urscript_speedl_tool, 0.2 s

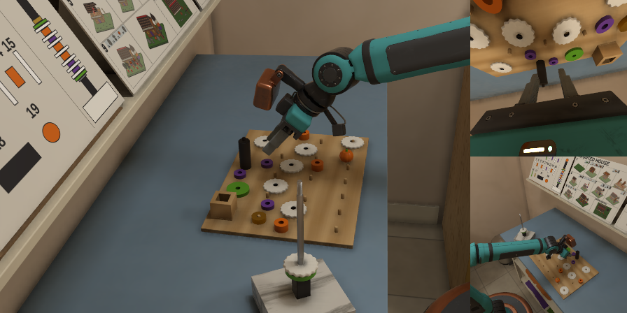R 34 651 1114, -61 78 15, -24 0 -97, 39. Camera 1564, -4 52 85, 100 7 0

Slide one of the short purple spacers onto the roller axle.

speedl(in_tool([0.014, -0.098, 0.101, 0.01, 0.16, 0.05]), a=5)
rq_move(165)
